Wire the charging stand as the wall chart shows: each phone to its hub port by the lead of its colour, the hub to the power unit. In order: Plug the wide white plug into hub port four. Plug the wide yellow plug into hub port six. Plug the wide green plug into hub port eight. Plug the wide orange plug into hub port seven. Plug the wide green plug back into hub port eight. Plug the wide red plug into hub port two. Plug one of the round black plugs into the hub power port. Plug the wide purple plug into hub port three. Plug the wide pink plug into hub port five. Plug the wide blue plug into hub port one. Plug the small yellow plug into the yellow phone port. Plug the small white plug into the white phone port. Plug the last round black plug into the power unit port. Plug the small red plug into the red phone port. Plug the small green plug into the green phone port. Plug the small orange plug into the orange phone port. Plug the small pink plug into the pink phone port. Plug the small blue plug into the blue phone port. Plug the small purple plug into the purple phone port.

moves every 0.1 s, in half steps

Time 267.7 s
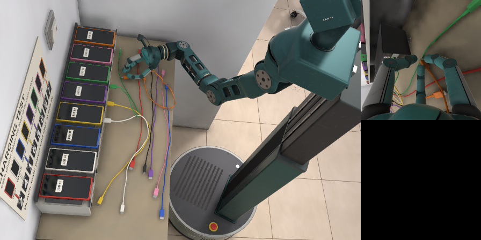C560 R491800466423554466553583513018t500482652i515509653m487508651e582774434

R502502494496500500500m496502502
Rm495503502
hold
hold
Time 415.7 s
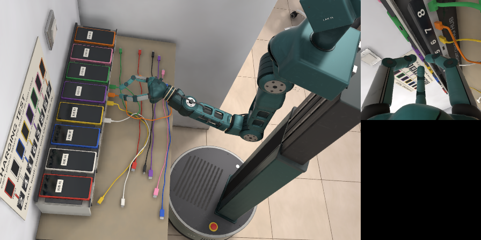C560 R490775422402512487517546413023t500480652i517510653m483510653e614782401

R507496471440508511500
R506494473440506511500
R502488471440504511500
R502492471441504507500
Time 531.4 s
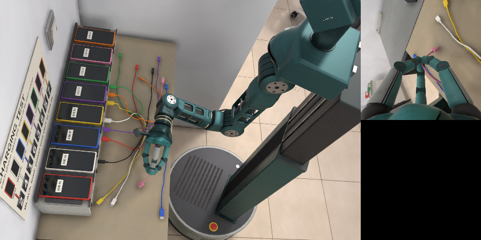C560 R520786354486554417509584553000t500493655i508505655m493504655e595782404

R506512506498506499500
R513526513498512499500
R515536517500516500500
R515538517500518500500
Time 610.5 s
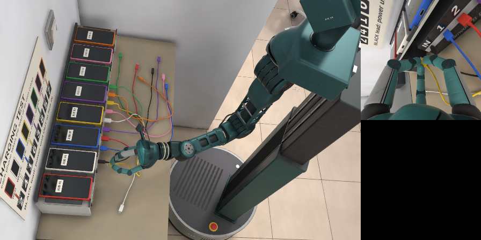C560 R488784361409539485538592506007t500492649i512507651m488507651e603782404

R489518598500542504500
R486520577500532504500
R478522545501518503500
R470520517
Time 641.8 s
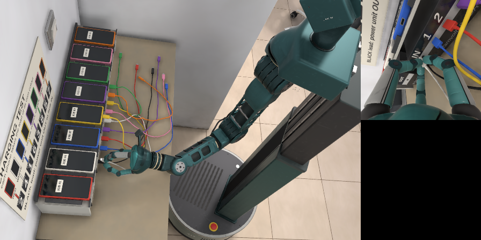C560 R481790361405532502532595499005t500496648i512507652m488507652e595782398

R504494500
R510490499
R514486500i485491492
R514486500
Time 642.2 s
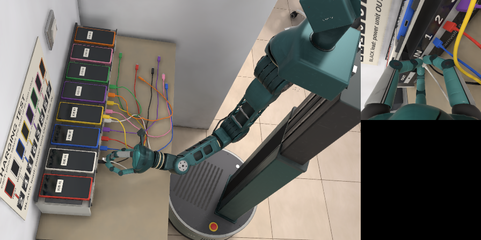C560 R483788362405532502532595499004t500496648i512507652m488507652e596782399

R510490499m515491492
hold
hold
Rt500503499
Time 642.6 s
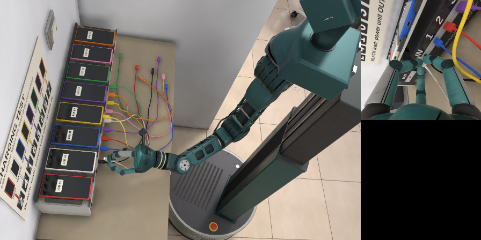C560 R484787361405532502532595499004t500496648i512507652m488507652e597782399

hold
Ri484491491
R500498500m516491491
R507490497501502498500t500503498
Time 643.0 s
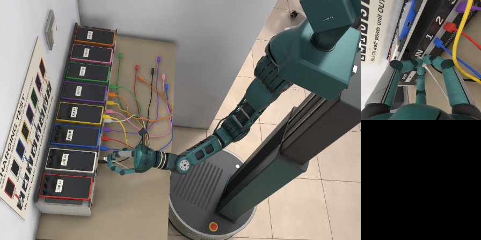C560 R484787361405532503532595499004t500496648i512507652m488507652e597782399

R514482493500502496500
R516476489499502490500
R514472485500502486500
R508472484500502481500
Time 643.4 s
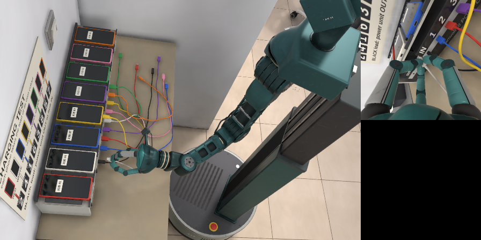C560 R487782359408540504540592498004t500497648i512507652m488507652e597782399

R504474483500500478500
R498474484500498478500
R497474486500498478500
R495472485501496477500
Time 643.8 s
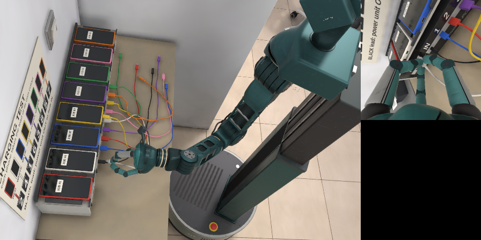C560 R487777356416554503554584498004t500497648i512507652m488507652e593781395

R493472486502492475500
R491474487502490478500
R490478489503492481500
R481494493501494487500
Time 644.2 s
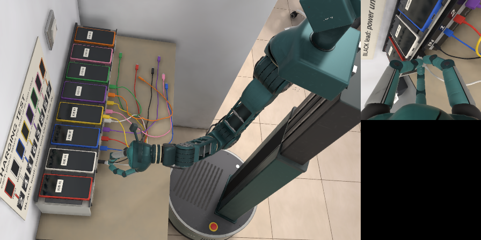C560 R486772353425566500566575503004t500497648i512507652m488507652e586780390

R471508498
R478510500
hold
hold
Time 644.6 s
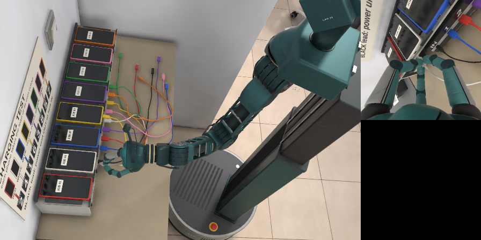C560 R482773353426567499567574504004t500497648i512507652m488507652e583779389

R502500501
hold
hold
R494500501498500499500
R487502501
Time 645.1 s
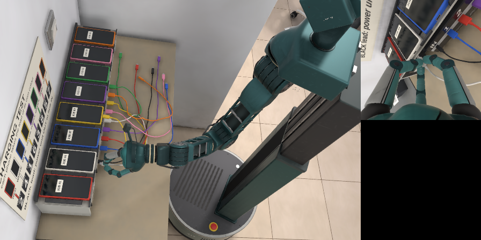C560 R482774353426567499567574503004t500497648i512507652m488507652e583779389

R487500501
R491500499
R496500500
R497500501
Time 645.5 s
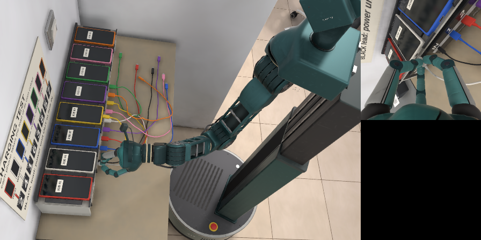C560 R480774353426567499567574503004t500497648i512507652m488507652e582778388

hold
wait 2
R498500499
R496500500
R494498501
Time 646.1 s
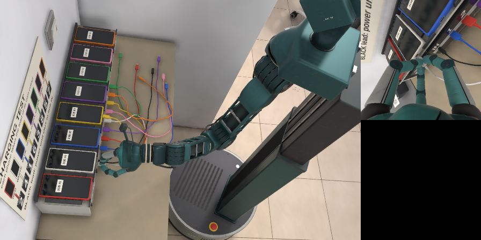C560 R479774353426567498567574503004t500497648i512507652m488507652e581778388

R494498501
hold
R496502500
R494502501
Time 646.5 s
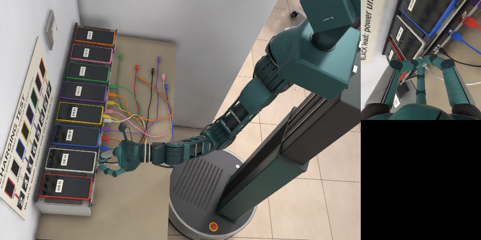C560 R478774353426567498567574503004t500497648i512507652m488507652e581778388

hold
hold
R496502500
Rt500502499
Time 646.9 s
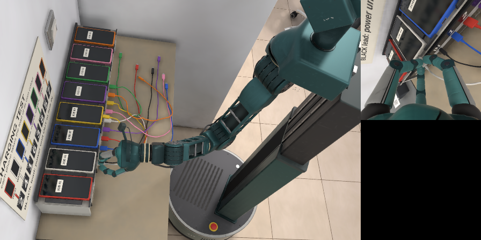C560 R478774353426567498567574503004t500497648i512507652m488507652e581778388

hold
R494502501
R496502500
R498502499
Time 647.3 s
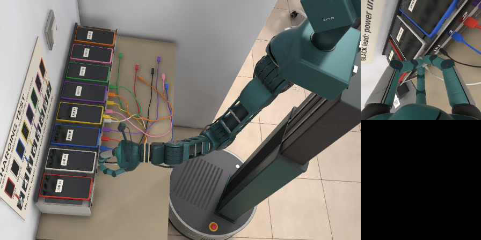C560 R478773353426567499567574503004t500497648i512507652m488507652e580778388

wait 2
R500502500
R500500500
R498500499
R496500500
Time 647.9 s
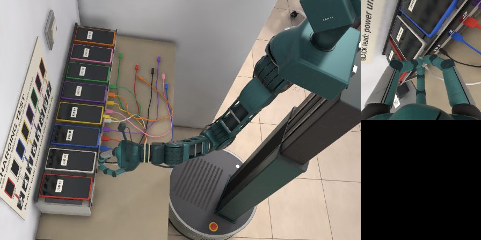C560 R478774353426567499567574503004t500497648i512507652m488507652e581778388

R496500500
R496498500
hold
R496500500
